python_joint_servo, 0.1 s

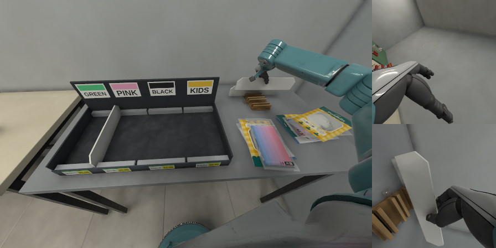R joints 97 66 -87 78 40 -73 23, 580 -608 138, -17 -59 -79, 96 -28 0, 0, tips 15 36 124, 21 52 125, 4 51 126. L joints 155 64 -30 132 74 -115 138, 207 298 660, 83 -50 24, -44 -86 -24, 96, tips 15 12 123, 21 -106 124, 4 -106 125. Torso joints 248. Base. Head -20 48. Camera 167 -27 460, 63 -23 -74, -34 -94 0
right.servo_j([1.698, 1.154, -1.513, 1.365, 0.696, -1.273, 0.393])
right.gripper.move(0.000)
right.move_thumb(0.015, 0.036, 0.124)
right.move_index(0.021, 0.052, 0.125)
right.move_middle(0.004, 0.051, 0.126)
left.servo_j([2.706, 1.115, -0.521, 2.310, 1.300, -2.015, 2.402])
left.gripper.move(0.096)
left.move_thumb(0.015, 0.012, 0.123)
left.move_index(0.021, -0.106, 0.124)
left.move_middle(0.004, -0.106, 0.125)
torso.move(0.248)
base.move(0.000, 0.000, 0.000)
head.move(-0.349, 0.838)

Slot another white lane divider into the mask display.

right.servo_j([1.699, 1.193, -1.503, 1.493, 0.693, -1.314, 0.413])
right.move_thumb(0.016, 0.051, 0.119)
right.move_index(0.020, 0.042, 0.122)
right.move_middle(0.005, 0.044, 0.123)
left.servo_j([2.707, 1.116, -0.520, 2.310, 1.301, -2.015, 2.401])
head.move(-0.347, 0.839)
